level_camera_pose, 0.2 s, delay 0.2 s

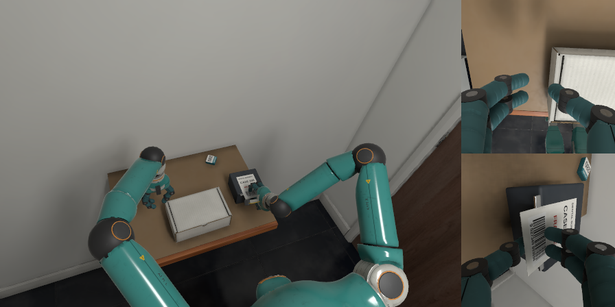R 190 983 677, -22 70 67, -21 -71 67, 16, tips 0 -18 145, 12 15 147, -12 16 147. L -166 926 582, -1 100 0, 92 1 38, 22, tips 0 20 145, 12 -18 147, -12 -19 147. Base. Camera 1067, 7 74 67, 100 -10 0
R547746419478570567479429567016t500500500i500500500m500500500 L458732395499600500592501538022t500500500i500500500m500500500 B500500500

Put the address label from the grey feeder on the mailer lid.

R547746419478570567479429567009t500504499i500497499m500497499
